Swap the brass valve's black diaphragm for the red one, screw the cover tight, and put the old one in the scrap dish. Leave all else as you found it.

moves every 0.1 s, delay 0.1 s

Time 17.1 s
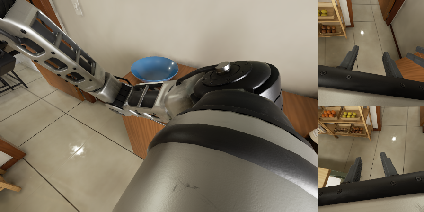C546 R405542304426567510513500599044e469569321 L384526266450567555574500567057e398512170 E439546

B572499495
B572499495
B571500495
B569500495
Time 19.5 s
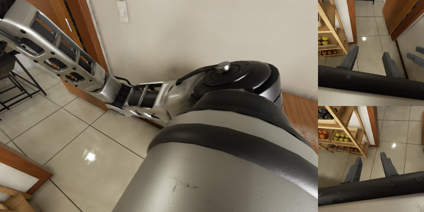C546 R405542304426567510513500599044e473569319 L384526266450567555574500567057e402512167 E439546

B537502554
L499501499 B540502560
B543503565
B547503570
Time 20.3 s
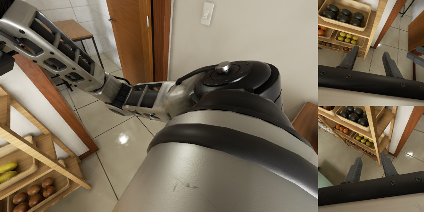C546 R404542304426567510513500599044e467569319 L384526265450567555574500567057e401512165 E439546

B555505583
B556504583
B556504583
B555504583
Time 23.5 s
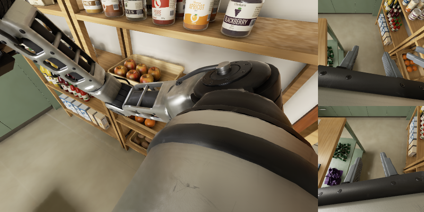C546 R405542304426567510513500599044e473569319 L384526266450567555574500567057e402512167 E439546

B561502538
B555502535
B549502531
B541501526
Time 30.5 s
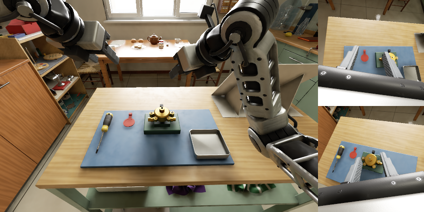C541 R515550341466570563588500548044e571571300 L459542344513572568598499482057e391519273 E494540

R514518478496497498500e534498487 L479551497493494501500
R509512485497498499500e525496490 L479550497493493501500
R505506493e514496495 L479549497493494501500
L479549497494494501500
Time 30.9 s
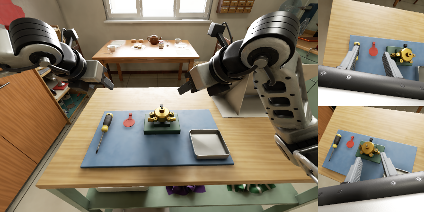C541 R521557332466574558586500551044e586571295 L450564343506579562600499492057e387527270 E494540

L479550498494494501500
L481550498494494501500
L485549498496495501500
L490546498497496501500e499514499
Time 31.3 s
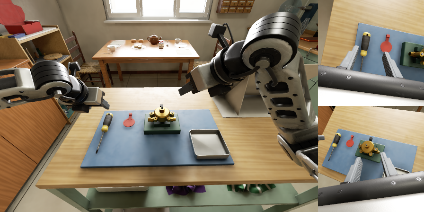C541 R521557332466574558586500551044e587570294 L441588342500584554600500501057e385538267 E494540

L494537499
L498525500
L500513500
hold
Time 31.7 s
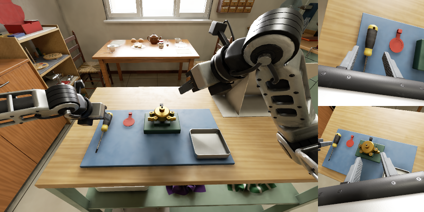C541 R521556332466574558586500551044e587569295 L439599341498585553600500503057e385540268 E494540

L500500500
hold
L500501500
L499508502
L499516503
L499522504
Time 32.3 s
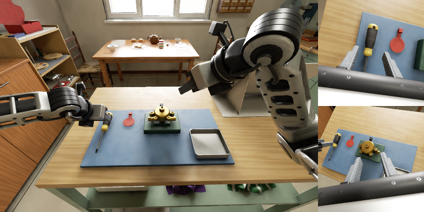C541 R521556332466574558586500551044e587569295 L439601342498585553600500503057e385541268 E494540

L499524505
L499522505
L499519505
L499516504
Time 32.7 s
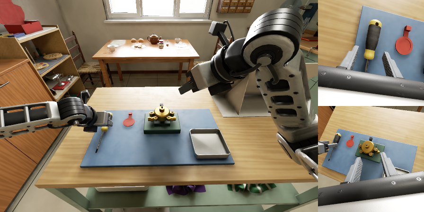C541 R521556332466574558586500551044e587569295 L439611344498585553600500503057e387546269 E494540

L500513503
L500508502
hold
hold
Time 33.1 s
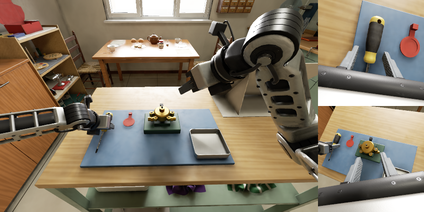C541 R521556332466574558586500551044e587569295 L439616345498585553600500503057e388549270 E494540

L500500499500500500460
L500500500500500500460
L500500500500500500460
L500500500500500500490
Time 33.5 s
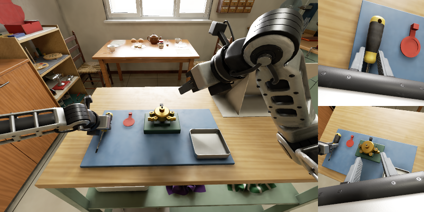C541 R521556332466574558586500551044e587569295 L439616345498585553600500503027e388549270 E494540

L500500500500500500490
L500500500500500500490
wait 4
L500491500
L501480500500501500500e497487499
L504466499500505499500
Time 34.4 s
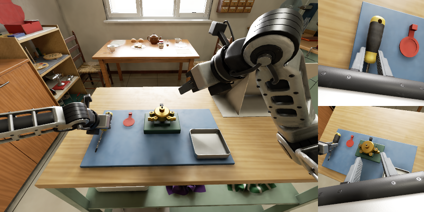C541 R521556332466574558586500551044e587570295 L439614345498585553600500503027e388548270 E494540

L509457497499511498500
L515458495499518498500
L519464494500524497500
L522471494501527496500
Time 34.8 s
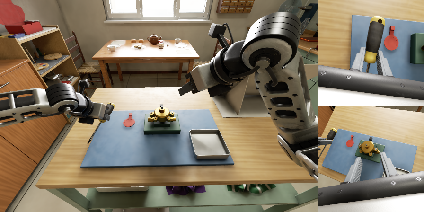C541 R521557332466574558586500551044e587570294 L444598343511585551598498482027e385541268 E494540

L522477494503527496500
L521480494505526496500
L521481493506526495500
L522480493508526495500e496496495
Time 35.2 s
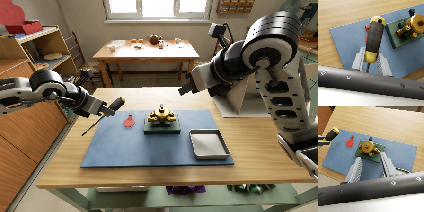C541 R521557332466574558586500551044e587570294 L454587340539580545580494441027e382538264 E494540

R499500500 L521481493510525495500
R494498499497499504500e502496501 L521481493512524494500
R488495497494499509500e504492501 L521480493513524493500
R481492495490498514500e504491502 L520480493514523493500
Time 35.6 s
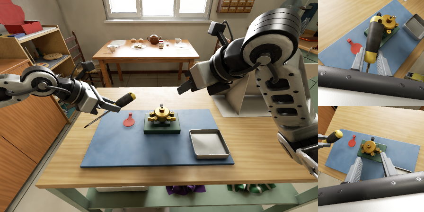C541 R519556332462574555586505551044e587569295 L462579338559570541557500418027e381538263 E494540

R476491494487497518500e504491502 L520480493515522493500
R474489494485497520500e501495502 L520480493517520492500
R474488493485497520500e493503502 L520480492518519492500
R473488493485497520500 L520479492520518491500
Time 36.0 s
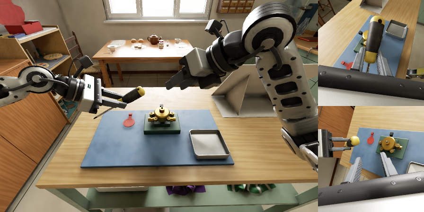C541 R509552329441571538578538550044e588566296 L471571335577554534530516406027e381542262 E494540

R474488494486497519500 L519480493520516491500
R479490495488498515500 L517482494518513492500
R485493496491498511500 L514485495516510493500
R492496498 L508491497510506495500
